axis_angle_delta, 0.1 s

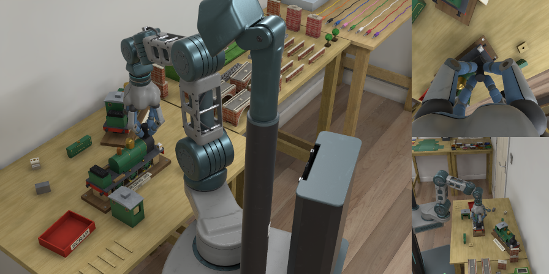R 416 -281 144, 0 0 -100, -99 13 0, 25, tips 0 -22 158, 22 0 158, 0 22 158, -22 0 158. Base. Camera -258 888 1121, 30 -74 -60, -93 -37 -1

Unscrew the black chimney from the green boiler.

position: 0.0 0.0 0.0; rotation: -0.10 0.20 -0.97 1.2; gripper: 2.5; thumb: 0.0 -0.1 -0.1; index: 0.0 0.0 0.0; middle: 0.0 0.0 0.0; ring: 0.0 0.0 0.0
base: 0.0 0.0 0.0
